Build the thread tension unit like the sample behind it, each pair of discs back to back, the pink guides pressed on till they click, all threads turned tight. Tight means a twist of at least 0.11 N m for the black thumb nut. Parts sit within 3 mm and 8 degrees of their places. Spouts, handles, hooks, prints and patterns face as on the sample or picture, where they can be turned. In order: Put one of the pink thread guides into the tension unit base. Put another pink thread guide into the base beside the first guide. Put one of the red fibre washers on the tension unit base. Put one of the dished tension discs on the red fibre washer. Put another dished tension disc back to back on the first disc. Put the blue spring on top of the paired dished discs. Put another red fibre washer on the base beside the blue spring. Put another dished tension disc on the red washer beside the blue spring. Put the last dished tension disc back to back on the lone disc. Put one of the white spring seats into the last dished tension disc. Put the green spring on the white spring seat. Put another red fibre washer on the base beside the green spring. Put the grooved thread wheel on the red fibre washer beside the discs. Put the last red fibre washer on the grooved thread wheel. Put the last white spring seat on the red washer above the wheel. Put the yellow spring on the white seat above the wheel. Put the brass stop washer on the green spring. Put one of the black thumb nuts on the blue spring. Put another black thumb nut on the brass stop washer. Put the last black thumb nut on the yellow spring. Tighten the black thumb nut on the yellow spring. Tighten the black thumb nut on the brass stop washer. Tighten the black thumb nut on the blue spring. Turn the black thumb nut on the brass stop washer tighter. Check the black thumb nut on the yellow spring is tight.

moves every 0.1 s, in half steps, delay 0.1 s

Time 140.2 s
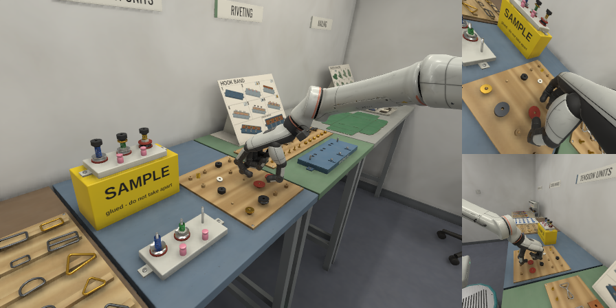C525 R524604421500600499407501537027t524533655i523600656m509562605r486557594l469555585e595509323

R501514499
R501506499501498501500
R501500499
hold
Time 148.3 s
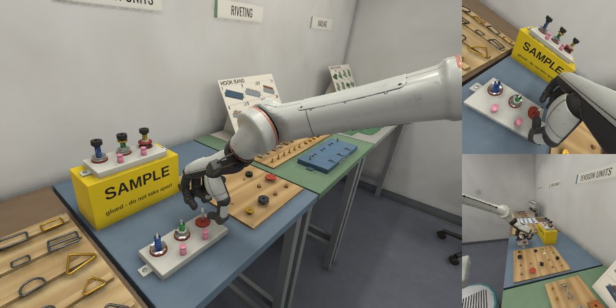C525 R485597373498600495425502566024t523535654i524599657m508562605r486557594l469556584e597505302

R547460529501500499500
R570482544
R582496549501500499500
R586502553
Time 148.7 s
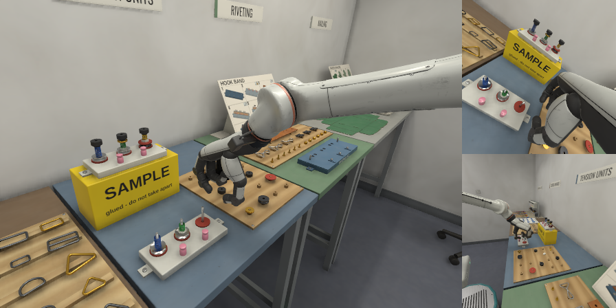C525 R498592382499600496425501566024t523535654i524599657m508562605r486557594l470555584e603504299

R585504552503500497500
R585506552
R585506552503502497500
R578514548504502498500
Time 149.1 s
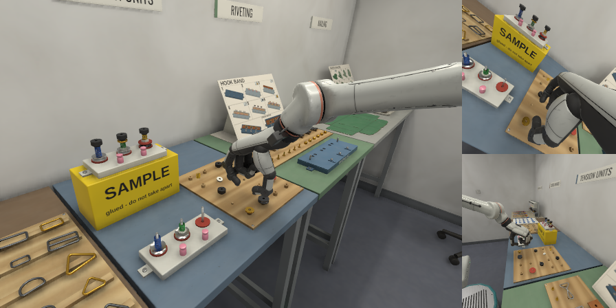C525 R517593393499600498425501566024t523535654i524599657m508562605r486557594l470555584e606504296

R562522539
R541528526
R522528514
R507520504
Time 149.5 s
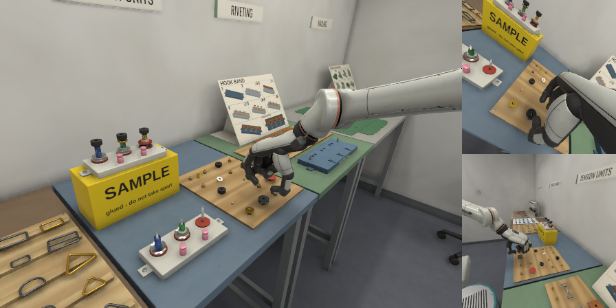C525 R526598400499600499425500567024t523535654i524599657m508562605r486557594l470555584e605504297

hold
R501502499501500499500
hold
hold
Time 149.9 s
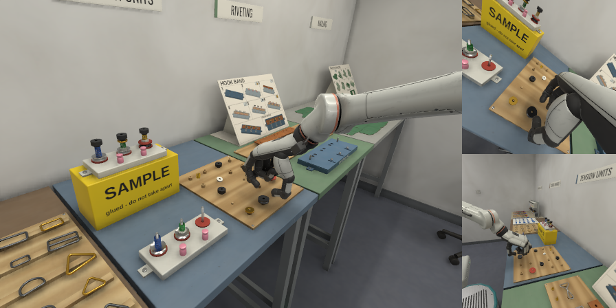C525 R527600400500600499425500567024t523535654i524599657m508562605r486557594l470555584e605504297

R497510497
R495524493
R497528494
R499524499
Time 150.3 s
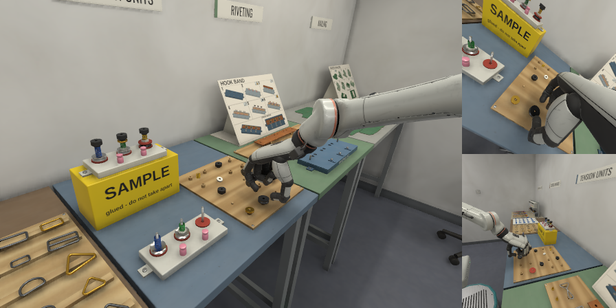C525 R526604399500600499425500567024t523535654i524599657m508562605r486557594l470555584e605504298

R501520499
R501516499
R500508500
hold
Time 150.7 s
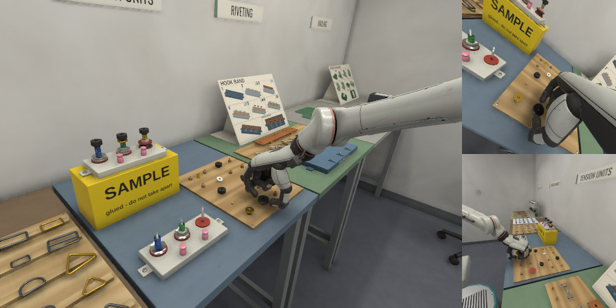C525 R526608399500600499426500567024t523535654i524599657m508562605r486557594l470555584e604504300

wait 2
Rt501505500i501495500
hold
Ri501495500
Rt500502500i500495500
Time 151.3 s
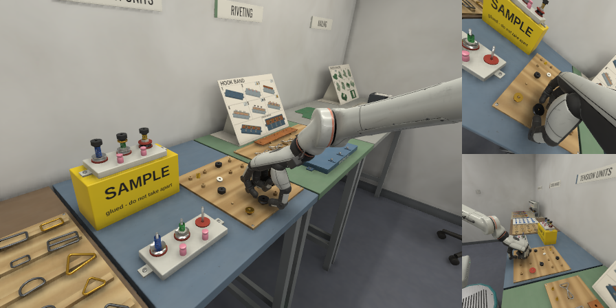C525 R526608399500600500426500567018t524539654i525595657m508562605r486557594l470555584e604504300

Rt499497500i500495500
Ri500495500
Rt500499500i500499499
Rt500504499i500497498m500500499r500500499l500500499
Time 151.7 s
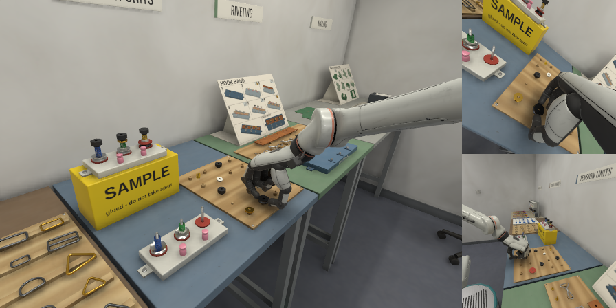C525 R526608399500600500426500567018t523537654i525590657m508561605r486557594l470555584e604504300

Rt501507499i501495498m501500496r500500496l500500496
Rm501500495l501501496
R501494499m500500495r500500496l501501496
R501486499m500500495r500500496l501501496
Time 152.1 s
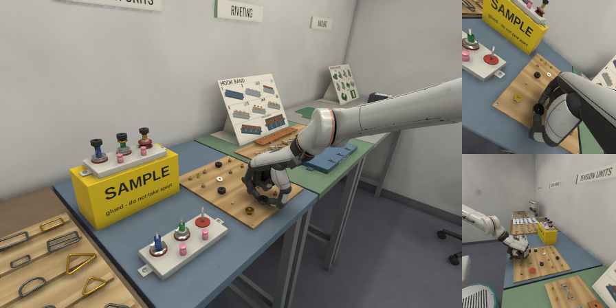C525 R526608399500600499426500567014t524540655i525589656m509561601r486557590l470556581e604504299

R500476500m500500496r500500496
R500464500m500500496r500501496l500501497
R494454495m500500496r500501496l500501497
R479448484
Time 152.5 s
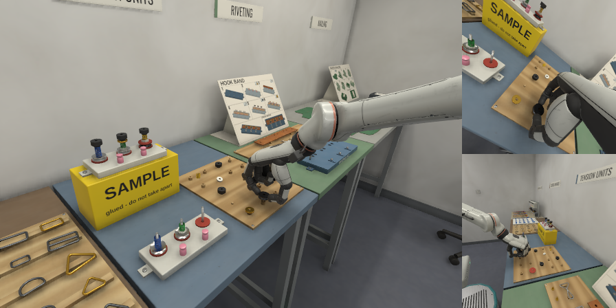C525 R526602399500600500426500567014t524540655i525589657m509562595r486557586l470557577e605504297

R456456471m500500496r499501496l500501497
R434474457
R418488448m500501497r499501497l500501498
R413494444
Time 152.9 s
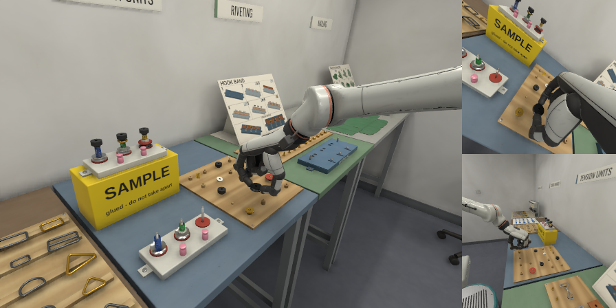C525 R514594392500600500426500567014t524540655i525589657m509562591r486558581l469558573e605504296

R415494445m500502498r500502498l500501499
R416494446
R422496452
R434496457
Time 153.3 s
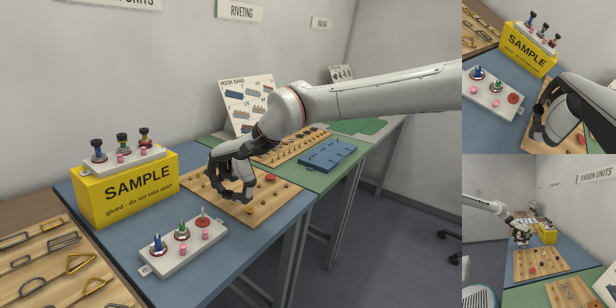C525 R495593380501600500426501567015t524540655i525589657m509564589r486560579l469560572e601504299

R449496467
R465496476
R482498487
hold
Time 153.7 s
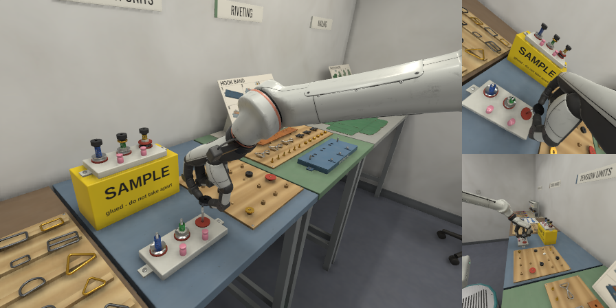C525 R485593373501600500425501567015t524540655i525589657m509564589r486560579l469560572e598504301

R501498499
hold
hold
R501504501499500499500
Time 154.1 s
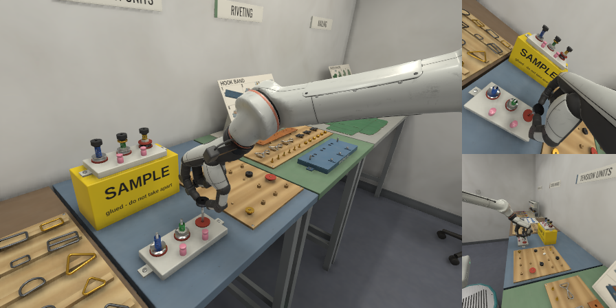C525 R485593373500600500425500567015t524540655i525589657m509564589r486560579l469560572e598504301

R501508501
R501512501
R501510501
R501510501
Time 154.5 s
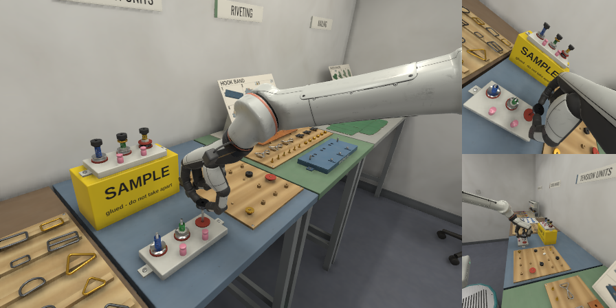C525 R485595373501600499425502567015t524540655i525589657m509564589r486560579l469560572e597505301

R501510499
R501512499
R503514500
R503520500
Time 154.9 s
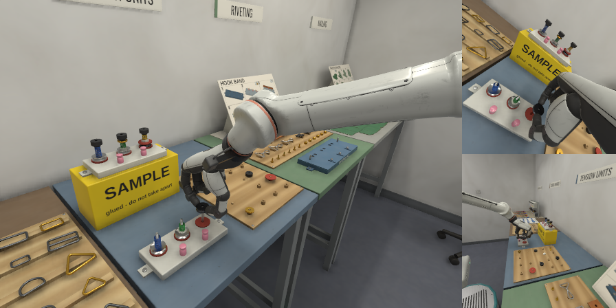C525 R485598373501600499425502567015t524540655i525589657m509564589r486560579l469560572e596505302

R500522500
R501524499
R503524500
R503520500
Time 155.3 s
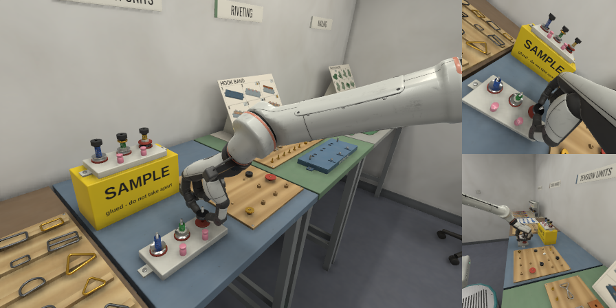C525 R485604373501600499425502567015t524540655i525589657m509564589r486560579l469560572e595505303

R500516500
R500508500
hold
hold
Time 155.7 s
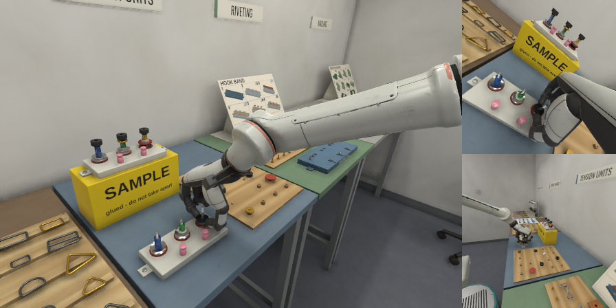C525 R485606373501600499425502567015t524540655i525589657m509564589r486560579l469560572e594505303

R503498500t500503499i500497499r500501500
Rt500501500i500499500
Rt500499500i500501500r500499500
Rt500499500i500501500r500499500
Rt500498500i500502500
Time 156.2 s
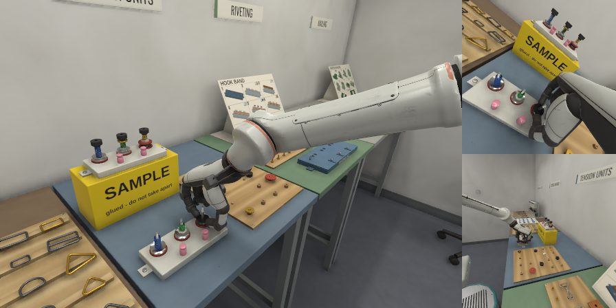C525 R485606373501600499425501567017t524539655i525591657m509564589r486560580l469560572e594505303

Rt500497500i500502500
Rt499494500i499507500m500499503r500500502l500499502
Rt499494500i499509499m500499508r500497504
Rt500497499m500497511r500498508l501497507
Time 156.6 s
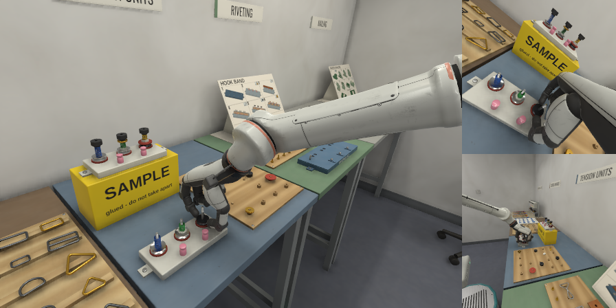C525 R485606373501600499425501567025t523533655i524597657m509563592r486559582l468559574e594505303

Rt500499500m500498510l501498504
Rm500500508r500500504l501498507
Rm500501505r500500503l501499506
R501496499m500501503r500500503l501499506
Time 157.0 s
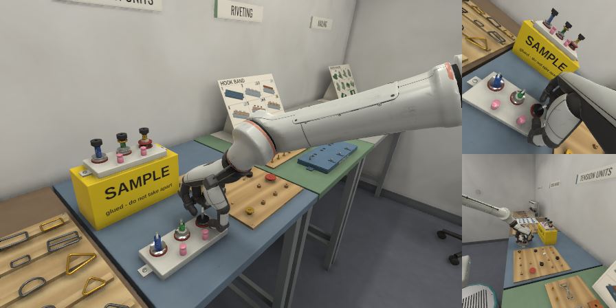C525 R485606373501600499425501567028t523532655i524601656m509562603r486557588l470556581e594505303

R501478499m500500502r500500503l500500503
R501458501r500500503l500500501
R506440505r500500503
R513434512500500497500
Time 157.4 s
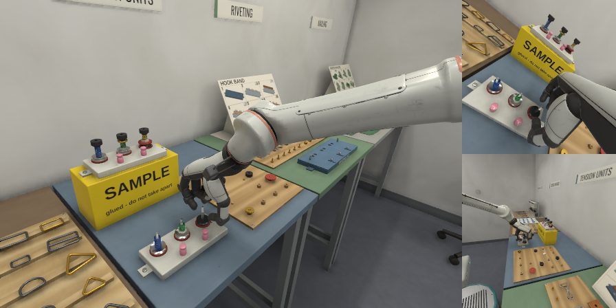C525 R485598373501600499425501567028t523532655i524601656m509562605r486557593l469556584e596505302

R534450536500504497500
R554478562500506500500
R566496579499508501500
R572500581500510500500
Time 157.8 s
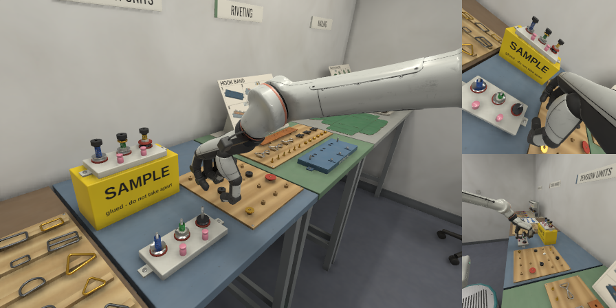C525 R495592386501600499428502570028t523532655i524601656m509562605r486557594l470556584e599504301

R569502578501510499500
R571502580503512500500
R569502581503512500500
R569502578501512499500
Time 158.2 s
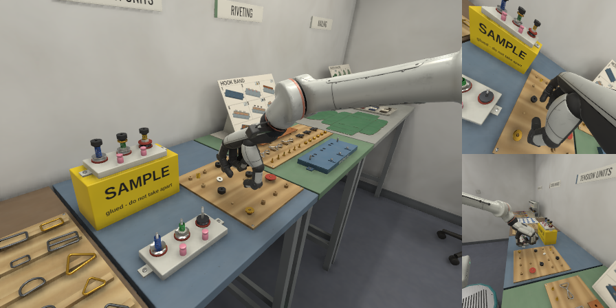C525 R510592403500600499434501575028t523532655i524601656m509562605r486557594l470556584e599504304

R571502580501512499500
R571502580501510499500
R571502580503510500500
R568506577503510500500
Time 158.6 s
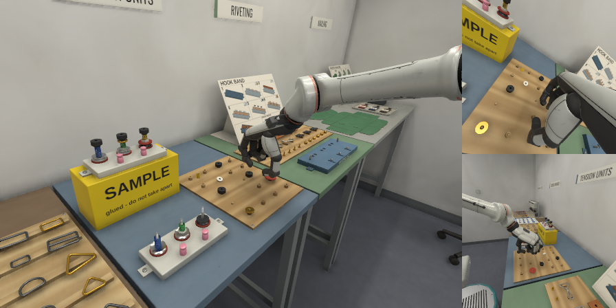C525 R525593421500600499440501580028t523532655i524601656m509562605r486557594l470556584e598505310

R560514568503508500500
R547522553501506499500
R529524531501504499500
R512522514
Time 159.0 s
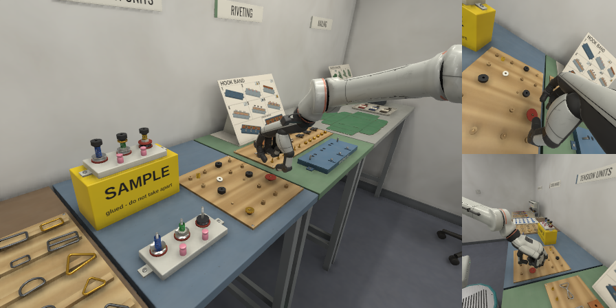C525 R536597433500600499444501583028t523532655i524601656m509562605r486557594l470556584e598507317

R503514503503502500500
hold
hold
hold
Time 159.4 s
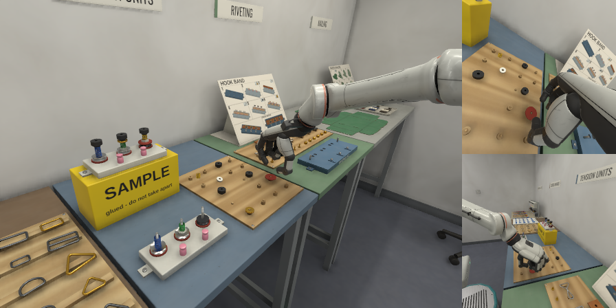C525 R536599434500600500445500583028t523532655i524601656m509562605r486557594l470556584e597507317

hold
hold
R500498497
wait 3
R497512497
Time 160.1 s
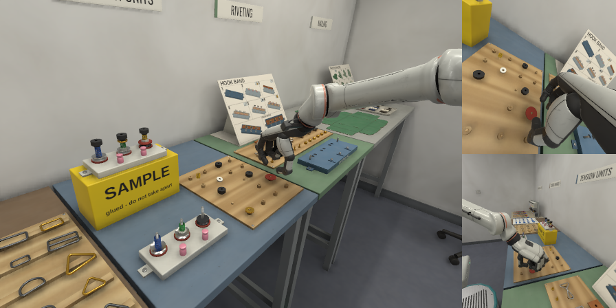C525 R536599434500600500445500583028t523532655i524601656m509562605r486557594l470556584e597507317

R496524496
R497528494
R498524496
R500520497
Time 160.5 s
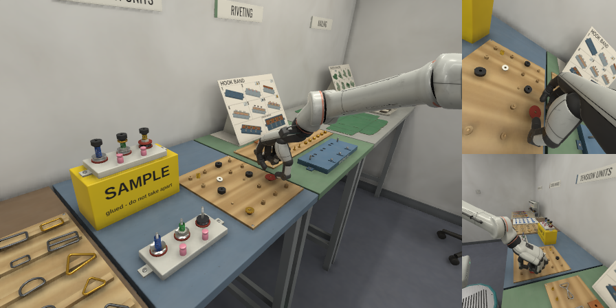C525 R535605433500600500445500583028t523532655i524601656m509562605r486557594l470556584e597507318

R501516499
R500506500
hold
hold
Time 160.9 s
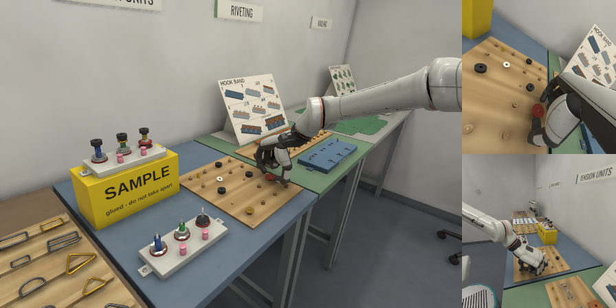C525 R535607433500600500445500583028t523532655i524601656m509562605r486557594l470556584e596508319

hold
Rt501507499i500495500
hold
Rt501506500
Rt500503500i500495500
hold
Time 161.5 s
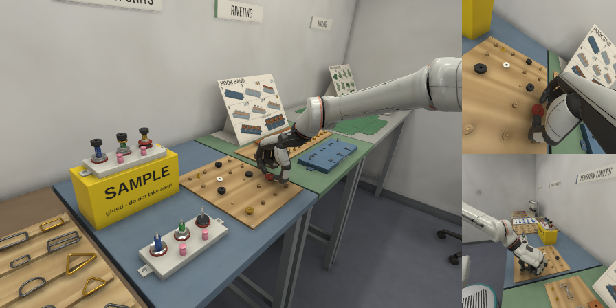C525 R535607433500600500445500583019t524539655i524596656m509562605r486557594l470556584e596508319

Rt500497500i501495500
Rt500496500i501495500
hold
Ri500495500
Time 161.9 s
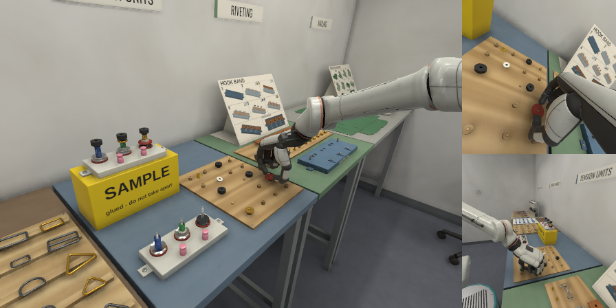C525 R535607433500600500445500583018t524536655i525590656m509562605r486557594l470556584e596508319

Ri500495500
hold
Rt500505499i500499499m500500499
Rt501507499i501497498m500500496r499500496l501501497
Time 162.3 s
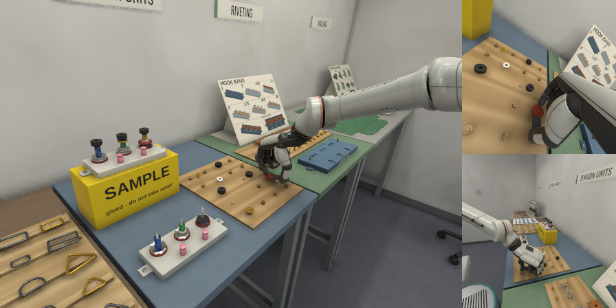C525 R535607433500600500445500583018t524536655i525587657m509561605r486557594l470556584e596508319

Rm500499495l501501496
Rt501507499i501495498m500500495r500500496
Rm500500495r500500496l501501497
R501496499m500500495r500501496l501501497
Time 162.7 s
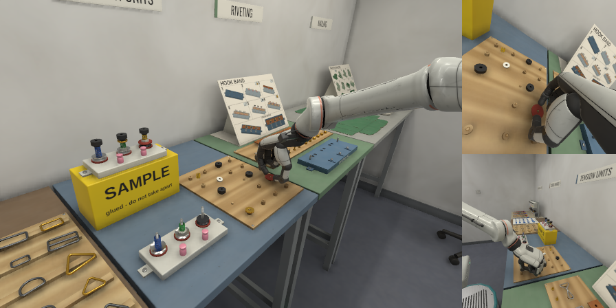C525 R535607433500600500445500583015t524538655i525588657m509561600r486557589l470557581e596508319

R501488499m500500496r500501496l501501497
R501474499m500500496r500501496l500501497
R501456499m500500496r500501496l500500497
R491450486m500500496r500501496l500501497
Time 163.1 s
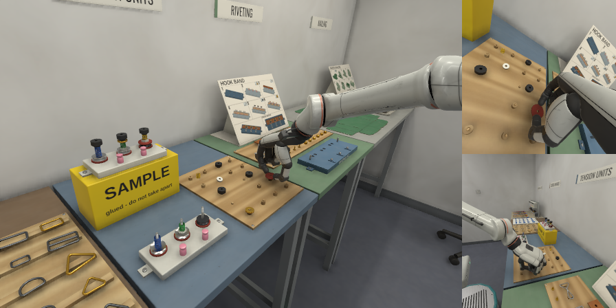C525 R535603433500600500445500583015t524538656i525588657m509561594r486558584l470558576e597507317

R474452466500498500500
R455462446500494500500m500502498r499501497l500501497
R441480428499492499500
R431492419499490499500t500506497m500502498r499502498
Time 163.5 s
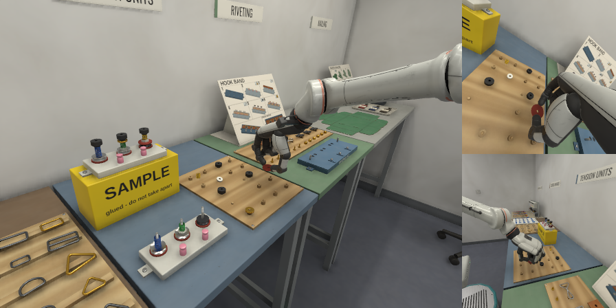C525 R528594425500600500443500582016t524538656i525588657m509562590r486559581l469559573e598505310

R431494419500488500500
R430494416499488501500
R430496416499488501500
R432496417499488501500
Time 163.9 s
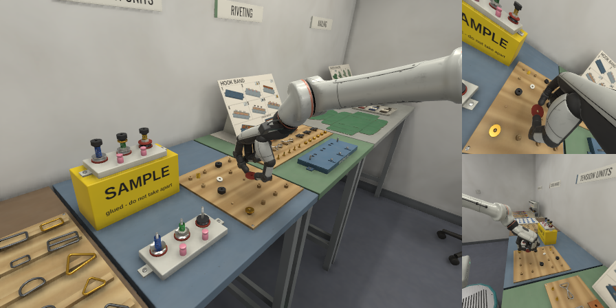C525 R514593408500600500437500577016t524538655i525588657m509564589r485560579l469559572e599505305

R431496419499488501500
R432496417497488500500
R432496417497488500500
R435494423499490501500
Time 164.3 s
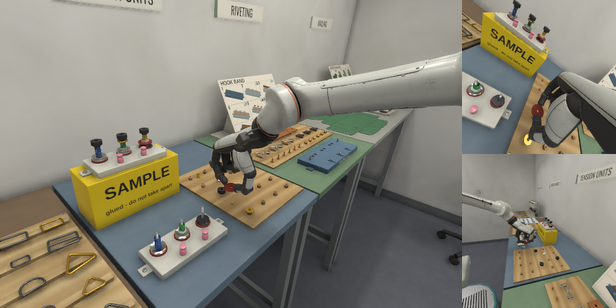C525 R497593388501600500429501571016t524538655i525588657m509564589r485560579l469559572e599504301

R443496432499492501500
R456496447497494503500
R471498463
R485498481499498501500
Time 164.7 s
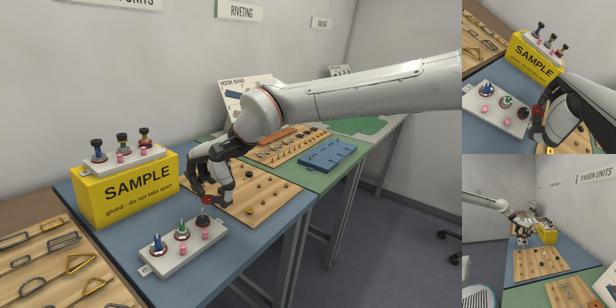C525 R486592374501600500426500567016t524538655i525588657m509564589r485560579l469559572e598504300

R495498493
hold
hold
hold
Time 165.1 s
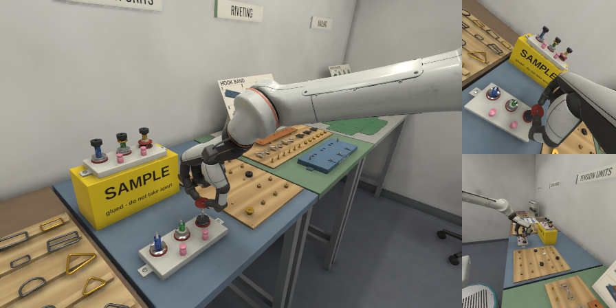C525 R484592373501600500425500566016t524538655i525588657m509564589r485560579l469559572e598504301

hold
hold
R503498503
hold
hold
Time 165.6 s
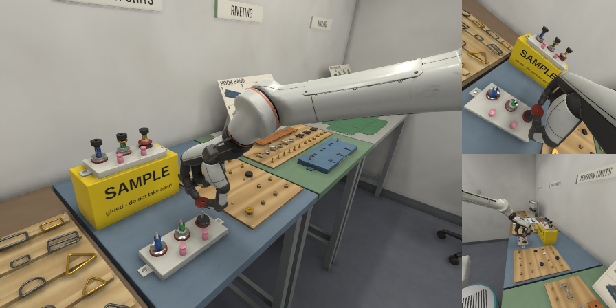C525 R485592373500600500425500566016t524538655i525588657m509564589r485560579l469559572e598504301

hold
R500504500496500502500
R500510503493500505500
R500512503
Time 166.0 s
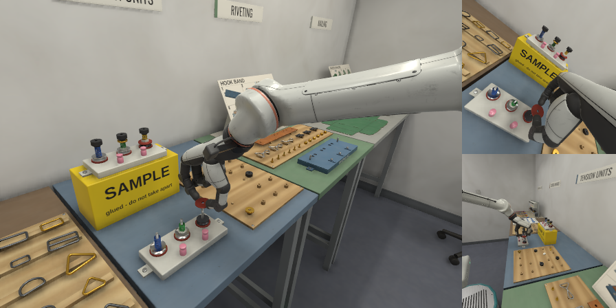C525 R484593373499600497425501566016t524538655i525588657m509564589r485560579l469559572e597504301

R503512500
R501510499
R501510499
R501514499
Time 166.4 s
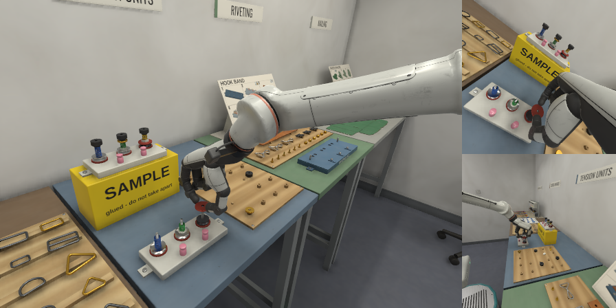C525 R484595373498600497425501566016t524538655i525588657m509564589r485560579l469559572e597505302

R501518499t501507498i500496499r500501500
R501522501
R501526501
R503524500i501495498
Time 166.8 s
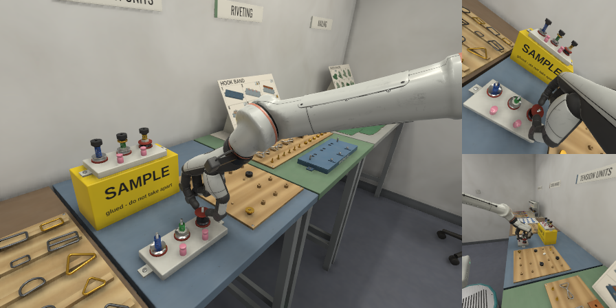C525 R484601373499600497425501566016t524539655i525588657m509564589r486561580l469559572e596505302

R501518499
R500508500
hold
R501500501
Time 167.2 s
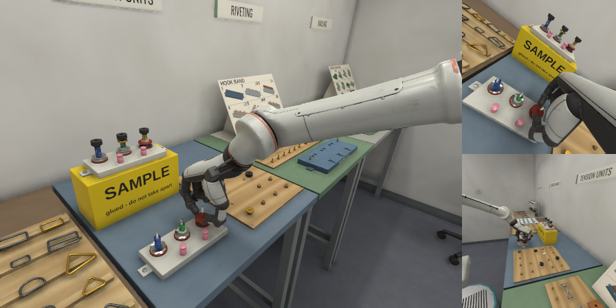C525 R484603373498600497425501566016t524539655i525588658m509564589r486561580l469559572e595505303

hold
Rt500505498i500496498
Rt500502499i500499499
Rt500499500i500501500
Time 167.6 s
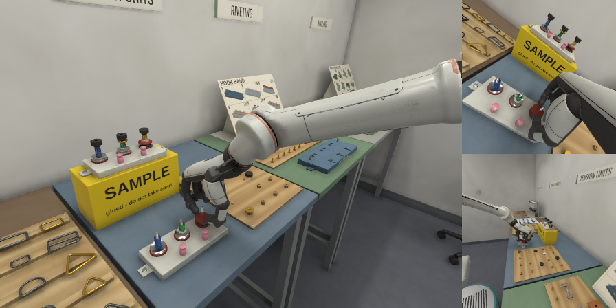C525 R484603373498600497425501566016t524539655i525588657m509564589r486561580l469559572e595505303

Rt500499500i500502500
Rt500498500i500503500
Rt499495500i499508500m500499505r500498503l501498503
Rt499494500i499509499m500499508r500496505l500498505
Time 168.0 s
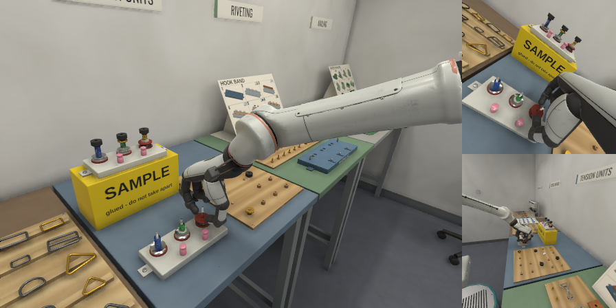C525 R484603373498600497425501566019t524537655i525591657m509564589r486561580l469559572e595505303

Rt500497500m500499508r500497509l501496506
Rt500501500m500500509r500499506l501498507
Rm500500508r500500504l501500505
R501496499m500499507r500500503l500501504
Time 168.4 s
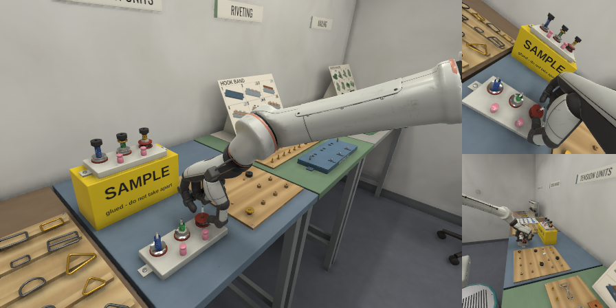C525 R484603373498600497425501566025t524534655i524599656m509562602r486557589l469555581e595505303

R501480499i500499500r500500503l501500503
R503462500r500500503
R503454500r500500503l501500502
R502458504500496500500l500500501
